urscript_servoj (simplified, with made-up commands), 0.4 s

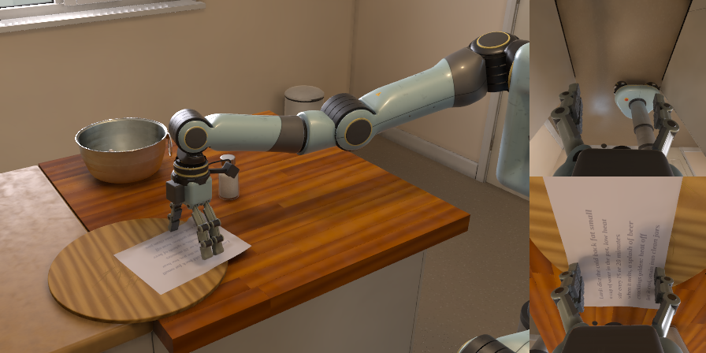R joints 72 14 30 7 -97 -21, 676 -390 931, 5 2 -100, 15 -99 -1, 104. L joints 53 0 54 0 -111 0, 608 241 856, -10 0 -99, 0 -100 0, 104. Torso joints 422. Camera 1105 507 1565, -50 -75 -45, -83 55 0
right: servoj([1.2533, 0.2444, 0.5323, 0.1172, -1.6986, -0.3631])
right: rq_move(0)
left: servoj([0.9326, 0.0004, 0.9504, 0.0013, -1.9369, 0.0002])
left: rq_move(0)
set_torso([0.422])

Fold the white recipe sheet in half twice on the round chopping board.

right: servoj([1.2386, 0.2448, 0.5725, 0.0961, -1.7791, -0.3639])
